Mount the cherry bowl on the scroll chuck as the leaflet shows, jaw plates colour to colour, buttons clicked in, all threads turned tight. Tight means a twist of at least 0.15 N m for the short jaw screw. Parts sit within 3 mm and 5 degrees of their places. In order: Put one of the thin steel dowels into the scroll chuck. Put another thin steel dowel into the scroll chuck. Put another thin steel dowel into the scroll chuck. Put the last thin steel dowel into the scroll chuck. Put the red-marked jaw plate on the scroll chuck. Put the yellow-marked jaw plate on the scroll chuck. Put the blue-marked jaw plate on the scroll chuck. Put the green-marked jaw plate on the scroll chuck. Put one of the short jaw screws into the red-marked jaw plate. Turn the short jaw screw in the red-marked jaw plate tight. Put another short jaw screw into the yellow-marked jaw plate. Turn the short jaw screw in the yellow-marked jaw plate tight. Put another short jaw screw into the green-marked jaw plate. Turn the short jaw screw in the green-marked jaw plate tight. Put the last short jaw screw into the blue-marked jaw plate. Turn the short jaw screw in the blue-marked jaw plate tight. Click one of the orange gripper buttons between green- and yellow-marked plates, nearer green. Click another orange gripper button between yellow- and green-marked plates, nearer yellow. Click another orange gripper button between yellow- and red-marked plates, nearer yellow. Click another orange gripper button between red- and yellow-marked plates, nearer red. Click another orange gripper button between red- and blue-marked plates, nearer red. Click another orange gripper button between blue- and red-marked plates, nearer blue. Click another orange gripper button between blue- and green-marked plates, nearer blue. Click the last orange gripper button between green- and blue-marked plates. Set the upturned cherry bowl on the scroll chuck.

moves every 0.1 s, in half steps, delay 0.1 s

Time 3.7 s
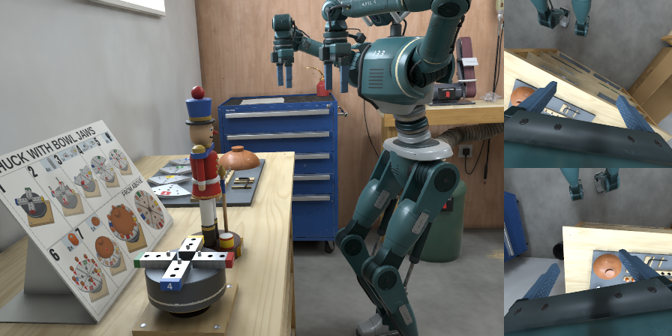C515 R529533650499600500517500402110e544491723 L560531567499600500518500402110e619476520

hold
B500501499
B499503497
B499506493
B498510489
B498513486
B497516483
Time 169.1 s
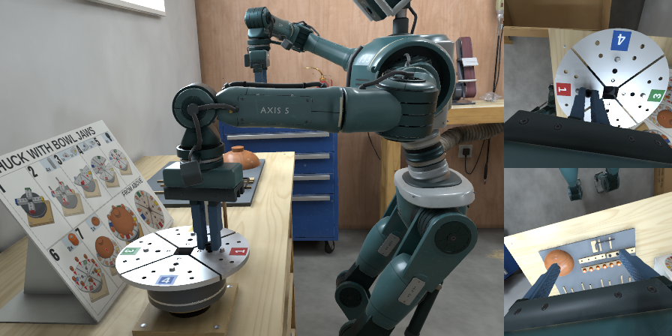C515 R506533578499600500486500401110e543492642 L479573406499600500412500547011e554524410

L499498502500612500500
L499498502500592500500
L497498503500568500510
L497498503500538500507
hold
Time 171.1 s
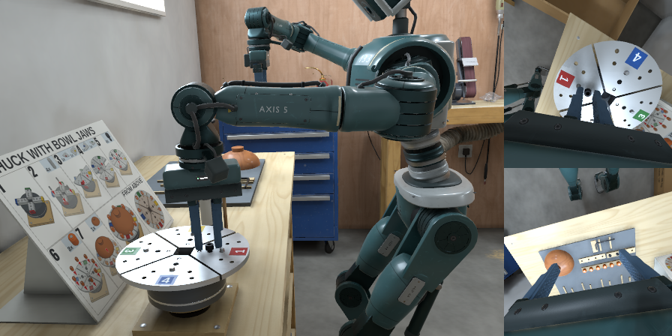C515 R506533578499600500486500401110e543492642 L479572406499600500410499456018e554524410

L500500500500384500500
L500500500500384500500e500494497
L500500500500384500500
L500498500500384500500
L500500500500384500500
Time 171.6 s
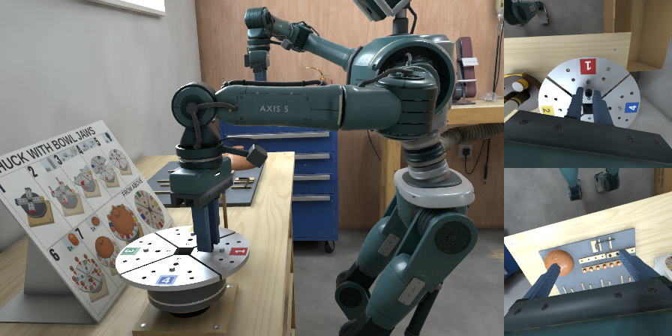C515 R506533578499600500486500401110e543492642 L479572406499600500482500402018e554523410

L500500500500384500500
L500500500500384500500
L500500500500384500500
L500500500500382500500
L500498500500382500500
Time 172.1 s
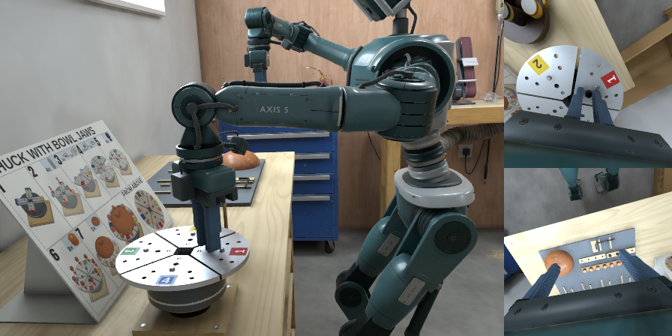C515 R506533578499600500486500401110e543492642 L479572406499600500576501435018e554524410

L500500500500384500500
L500500500500384500500e501496498
L500500500500384500500
L500498500500382500500
L500500500500386500500
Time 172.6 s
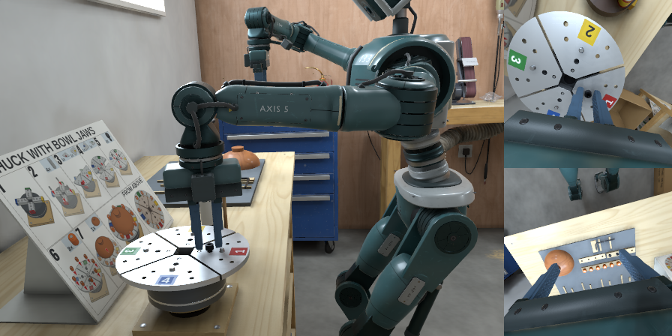C515 R506533578499600500486500401110e543492642 L479572406499600500595501532018e554524410

L500500500500402500500
L500500500500426500500
L500500500500458500500
L500500500500484500500
hold
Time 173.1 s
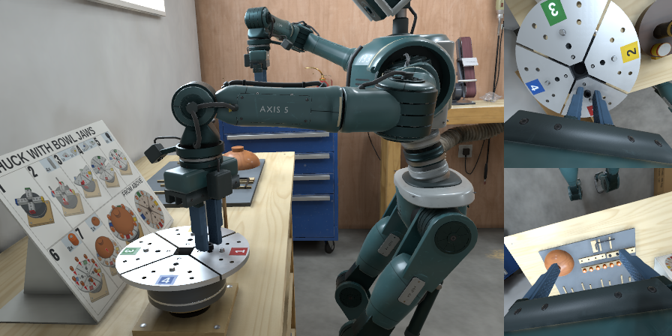C515 R506533578499600500486500401110e543492642 L479572406499600500563500578018e554524410

hold
hold
hold
L500502497500500500482
hold
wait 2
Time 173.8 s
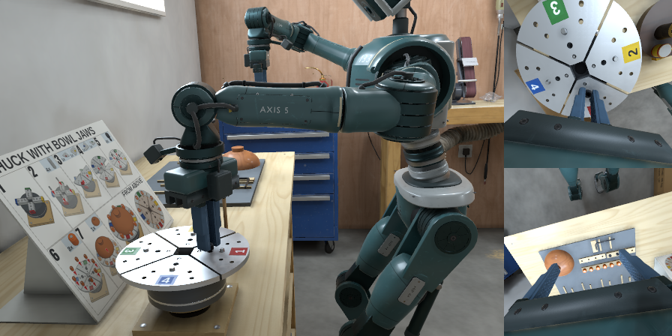C515 R506533578499600500486500401110e543492642 L479572405499600500563500578011e554524410

L500502500500508500500
L500502500500548500500
L500502500500590500500
L500502500500610500500e501496498
L500502500500614500500
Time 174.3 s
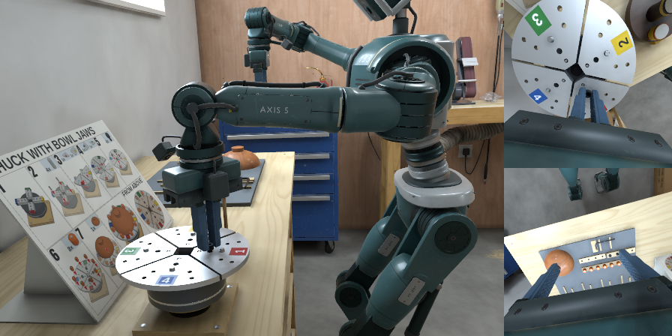C515 R506533578499600500486500401110e543492642 L479572405499600500589501545010e554524410

L500502500500616500500
L500502500500618500500
L500502500500618500500
L500502500500616500500
L500502500500616500500
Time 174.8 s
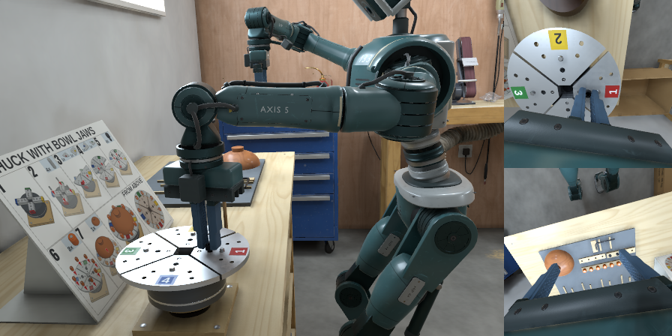C515 R506533578499600500486500401110e543492642 L479572405499600500584500446010e554524410

L498502499500618500500e501496498
L498502499500618500500
L498502499500616500500
L499502502500616500500
L499502502500616500500
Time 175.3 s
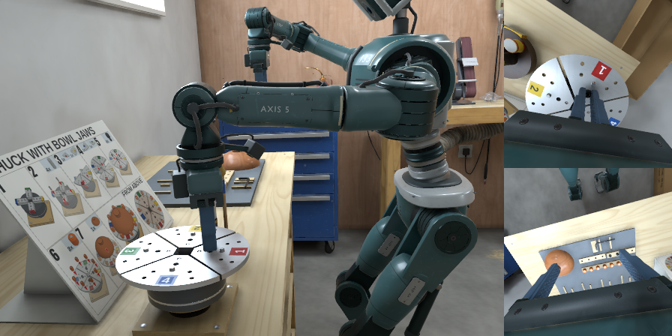C515 R506533578499600500486500401110e543492642 L479572405499600499486499401010e554524410

L499502502501618498500
L499502502501618498500
L499502502500616500500e500494497
L499502502500616500500
L499502502500616500500
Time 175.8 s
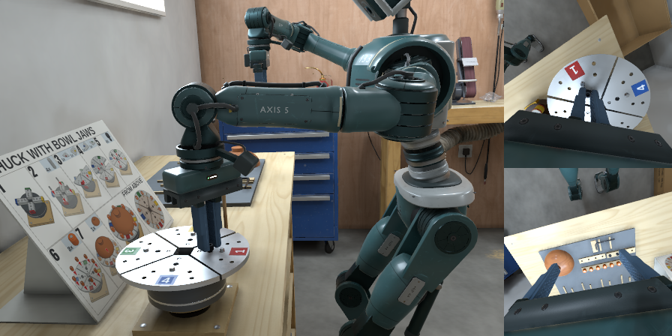C515 R506533578499600500486500401110e543492642 L479572405499600499412499453010e554523410

L499502502500618500500
L499502502501616498500
L499502502501616498500
L499502502501616498500
L499502502502614501500
